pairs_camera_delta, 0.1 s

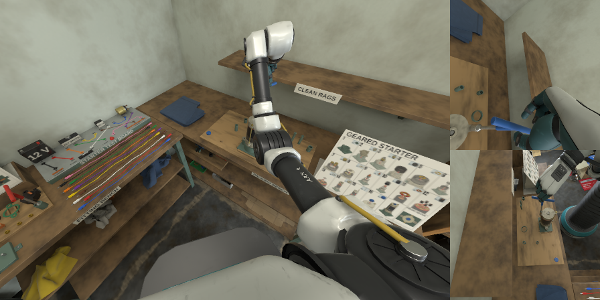R 184 -296 647, 36 48 80, -26 -77 59, 13, tips 15 27 124, 16 67 125, 7 44 73, -10 40 65, -22 39 57. Base. Head -15 50. Camera 724, 0 -64 -77

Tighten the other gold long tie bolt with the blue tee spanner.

position x=+0 y=-1 z=-1 grip=-1 thumb thumb_x=+0 thumb_y=+0 thumb_z=+0 index index_x=+0 index_y=+0 index_z=+0 middle middle_x=+0 middle_y=+0 middle_z=+1 ring ring_x=+0 ring_y=+0 ring_z=+1 little little_x=+1 little_y=+0 little_z=+2 | base forward=+0 left=+0 turn_left=+0.0 | head pan=-0.1 tilt=+0.0
